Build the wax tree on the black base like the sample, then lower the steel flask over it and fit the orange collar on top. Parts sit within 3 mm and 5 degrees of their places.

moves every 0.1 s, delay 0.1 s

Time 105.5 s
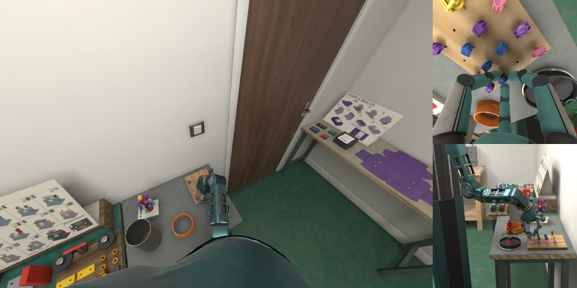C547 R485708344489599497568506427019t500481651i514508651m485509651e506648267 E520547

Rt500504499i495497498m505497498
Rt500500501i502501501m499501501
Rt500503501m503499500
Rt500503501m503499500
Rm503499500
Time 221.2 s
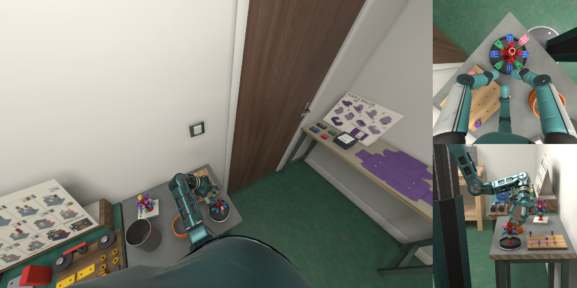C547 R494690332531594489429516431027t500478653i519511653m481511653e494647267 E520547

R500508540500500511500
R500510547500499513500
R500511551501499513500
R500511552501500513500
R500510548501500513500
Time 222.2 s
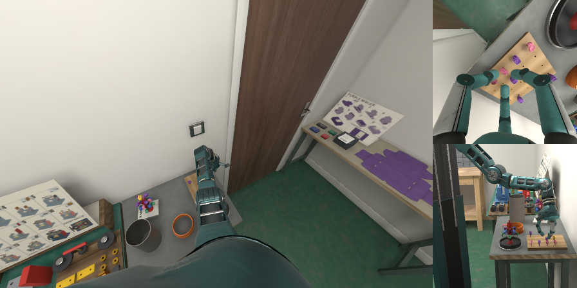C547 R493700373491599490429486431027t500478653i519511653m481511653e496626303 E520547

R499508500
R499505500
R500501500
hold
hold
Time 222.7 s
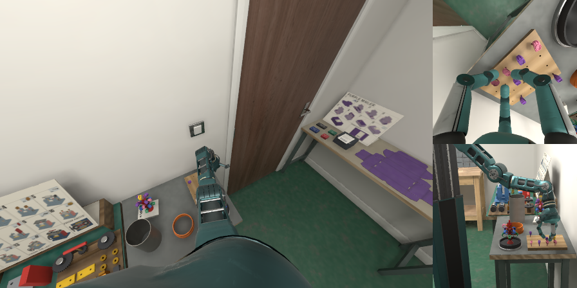C547 R493702373490599491429486431027t500478653i519511653m481511653e496625303 E520547

hold
R501504499500502500500t500503499i496498498m503498499
R502509498500504500500t500506498i492495497m507496497
R501513498t500502499i497498499m502499499
R500513499500502500500t500500501i501501501m499500501
R499511499t500498501
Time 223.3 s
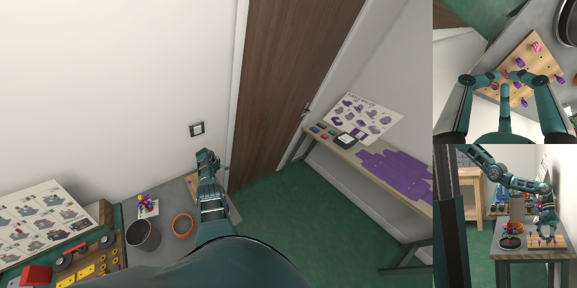C547 R493705372490599491427486433017t500482651i514508651m486508651e496625304 E520547

R499508499
hold
hold
R500500500
hold
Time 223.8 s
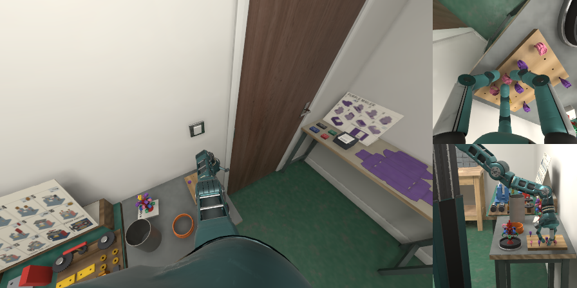C547 R493708372490599491426486434023t500480652i517510653m483510653e496622306 E520547

hold
Ri497499500m503499500
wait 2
Ri497499500m503499500
Ri497499500
Rm503498500
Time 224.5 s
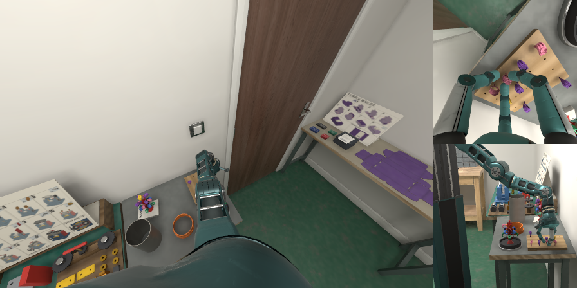C547 R493709372490599491426486434018t500480652i513508653m486508653e496622306 E520547

Ri497498500m503498500
hold
Rm503498499
Ri496498499m504498499
Ri495497498m505497498
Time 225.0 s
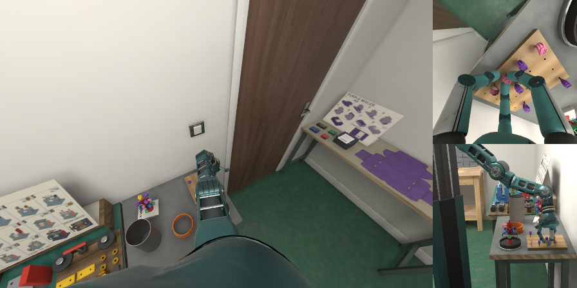C547 R493708372490599491426486434016t500480652i512507654m488507653e496622306 E520547

hold
Ri495497497m506497497
hold
hold
hold
hold
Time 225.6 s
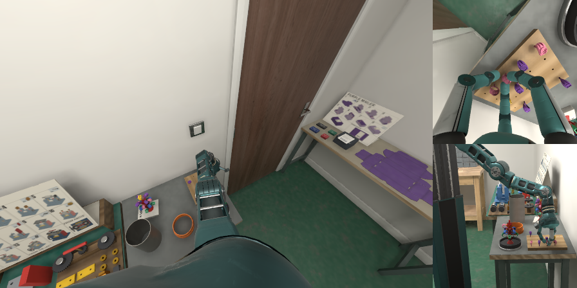C547 R493708372490599491426486434015t500480652i512507653m488507653e496622306 E520547

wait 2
R500499500
R500497500
R500494500
R500491500
R500487500
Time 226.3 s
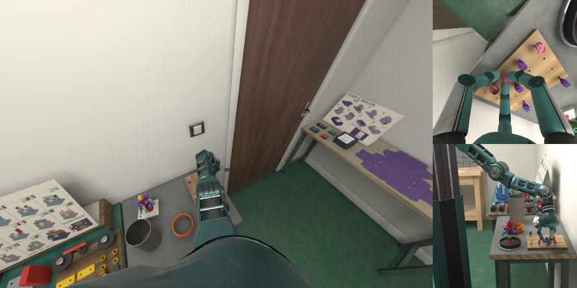C547 R493707372490599491426486434015t500480652i512507653m488507653e496623305 E520547

R501484499499501500500
R505483495497502503500
R509483490495503506500
R515485481492504510500
R519485474491505513500
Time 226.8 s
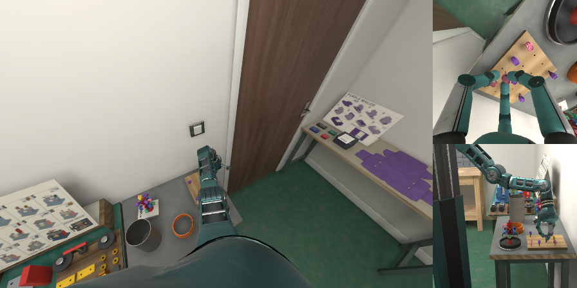C547 R495700370486598488425481436015t500480652i512507653m488507653e499627301 E520547

R524486467490506515500
R527485462489506515500
R529484459489506516500
R529484459489506517500
R527486461489505516500
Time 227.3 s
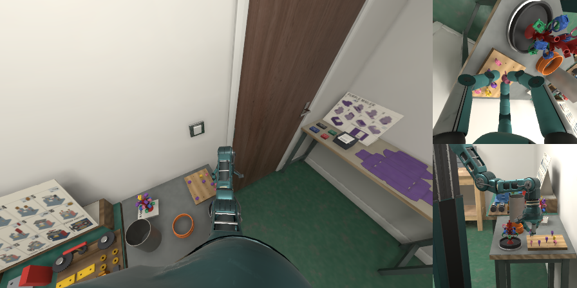C547 R506692353460588475428453449015t500480652i512507653m488507653e510635293 E520547

R525488465490505514500
R522490470491505513500
R518491476491504512500
R513493481493503510500
R508496487495502508500
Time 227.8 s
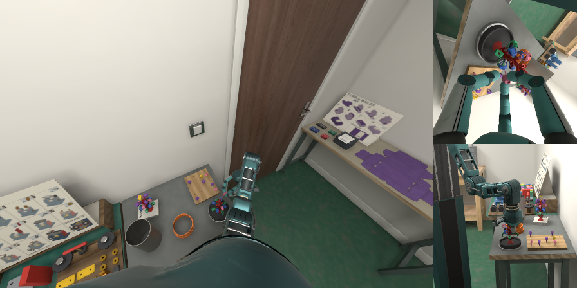C547 R517685336437570466439429465015t500480652i512507653m488507653e521638287 E520547

R502501491
R499504495498500502500
hold
R498501500
hold
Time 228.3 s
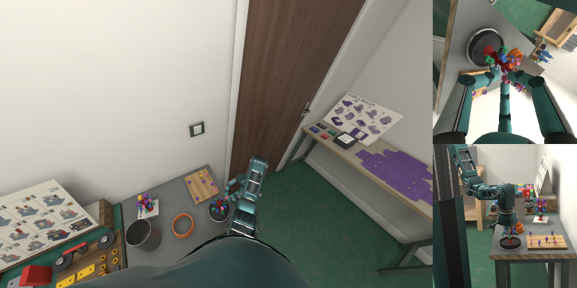C547 R519685331431563464444423470015t500480652i512507653m488507653e524638286 E520547

hold
hold
R498504500500498500500
R496507499501496500500
R495508499
R496506498
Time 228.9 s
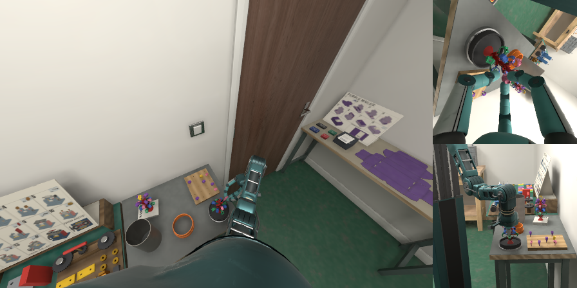C547 R518686331433564462445423468015t500480652i512507653m488507653e523638286 E520547

R496505498
R497504498
hold
hold
hold
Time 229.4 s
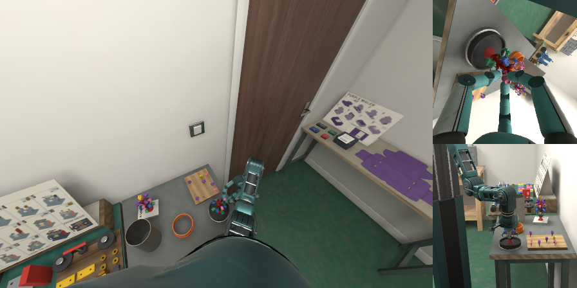C547 R516689330433564462445423468015t500480652i512507653m488507653e522639285 E520547

R498502499
R497504499
R496505498
R497504498
hold
hold
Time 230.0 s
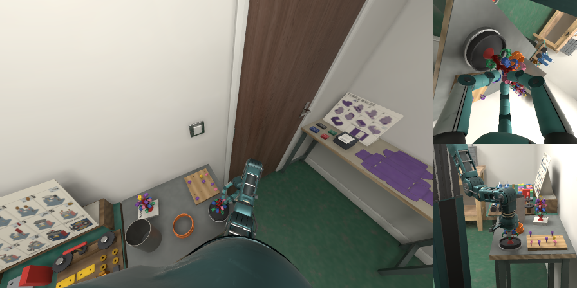C547 R515690330433564462445423468015t500480652i512507653m488507653e521639284 E520547

Ri496498498m504498498
Ri499499499m501499499
Ri501500500m499500500
Rt500498500i501501500m499501500
Rt500497500i502501500m498501500
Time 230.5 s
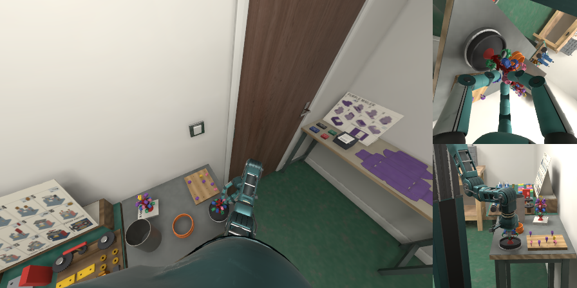C547 R515690330433564462445423468016t500480652i513507653m488507653e521639284 E520547

Rt500496500i502501500m498501500
Rt500497500i503502500m497502500
Rt500499500i504502500m496502500
Rt500502500i504502500m495503500
hold
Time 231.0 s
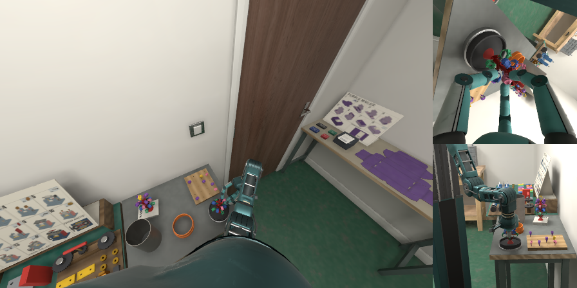C547 R515690330433564462445423468024t500476652i516509653m484509653e521640284 E520547

Rm498501499
R501499501
R502498502
R504496503
R506494503
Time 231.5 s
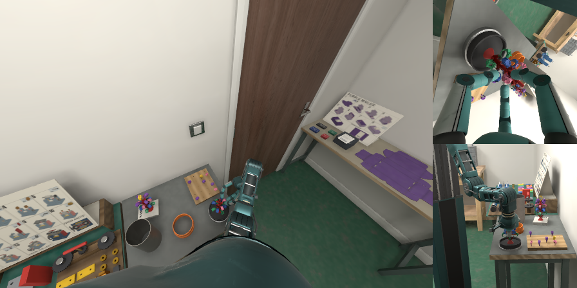C547 R515690330433564462445423468026t500479652i519511653m481511652e522639284 E520547

R508492504
R508492506501499499500
R505494508505497497500
R500498509509494495500
R495500510512491493500
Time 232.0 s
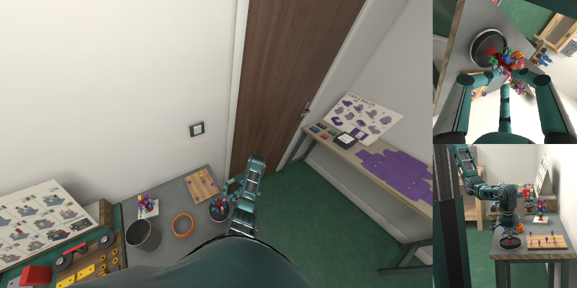C547 R518687333435566463444425465026t500479652i519511653m481511652e523638286 E520547

R491502513515490492500
R486505517519487490500
R481509520523483488500
R477513523524480486500
R475516523523479486500
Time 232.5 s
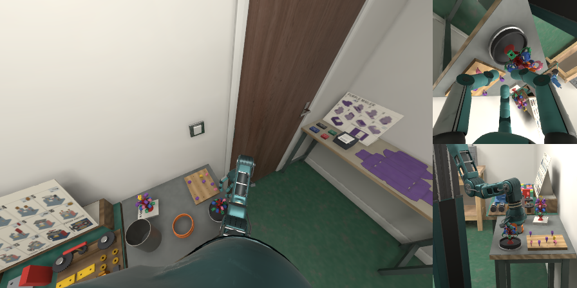C547 R514689341454585473445449434026t500479652i519511653m481511652e515642281 E520547

R476517523520480487500
R479516520517482489500
R484515516513485491500
R488513511510488493500
R493512506506493496500
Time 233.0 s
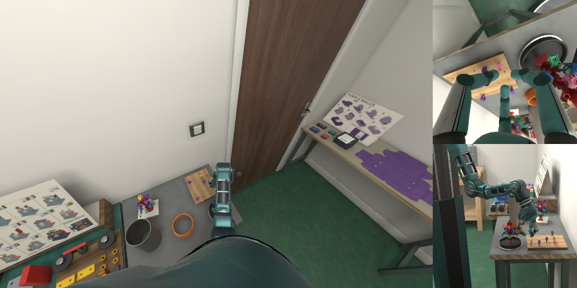C547 R503697352480598492466486407026t500479652i519511653m481511652e507645274 E520547

R496510502
R499506500
hold
hold
hold
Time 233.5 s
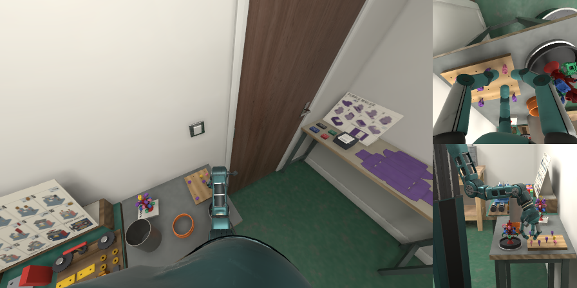C547 R501702354484599496471492405026t500479652i519511653m481511652e506646273 E520547

hold
R499504499500498500500t500501500i497498499m501499500
R497509499500497501500t500505498i493496497m505497498
R497513499t500501500i498499499m501500500
R498513500500499500500t500504499i495497498m504498499
R498511500t500499501i503502501m499501501
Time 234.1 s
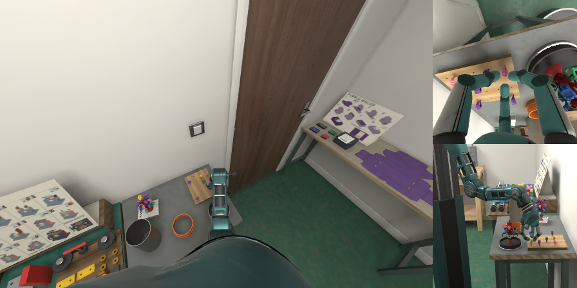C547 R500706353483598496474491404020t500481652i514508651m484509651e506646273 E520547

R498508500
Rt500498501
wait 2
Rt500503500i497499500
hold
Rt500504500
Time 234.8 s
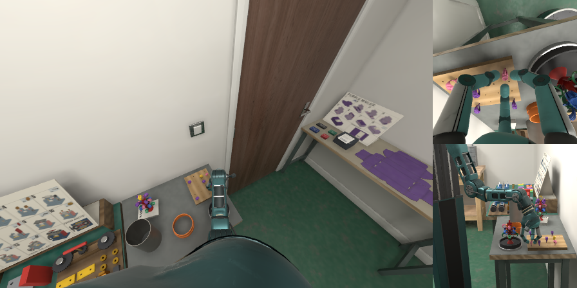C547 R500708353483599496474492404022t500481653i517510652m483510652e506646273 E520547

Rt500503500i497499500
Ri497499500
hold
Rt500501500i497499500
Rt500502500
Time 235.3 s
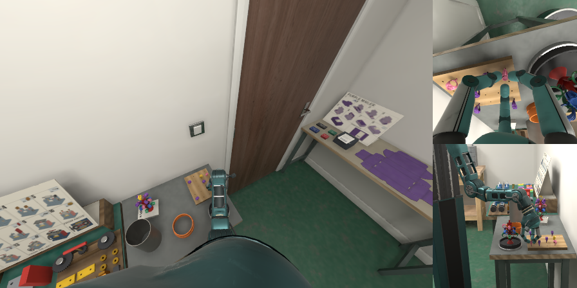C547 R500708353483599496474492404017t500485653i513508652m483510652e506646273 E520547

Rt500503499
Ri497498500
Rt500504499
hold
Rt500503499i496498499
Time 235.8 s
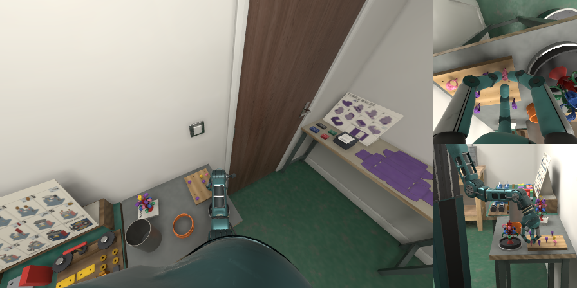C547 R500708353483599496474492404015t500486653i512507653m483510652e506646273 E520547

hold
hold
hold
hold
hold
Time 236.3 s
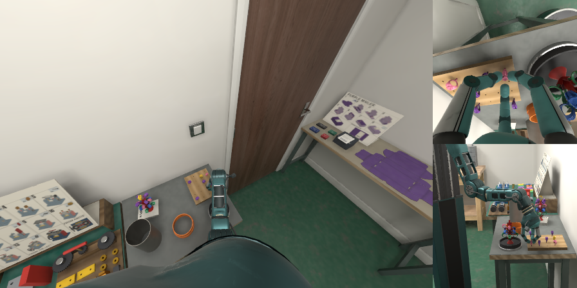C547 R500708353483599496474492404015t500486653i512507654m483510652e506646273 E520547

hold
R500499500
R500497500
R500495500
R500492500
R500487500
R500482499
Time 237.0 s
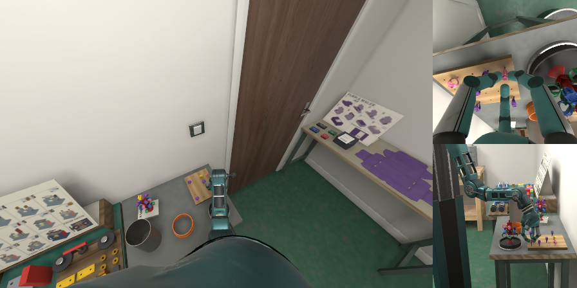C547 R500706353483599496474491404015t500486653i512507654m483510652e506646272 E520547

R497480494501498495500
R494480487502496490500
R491479477504495484500
R489478470507494480500
R487476462508493478500
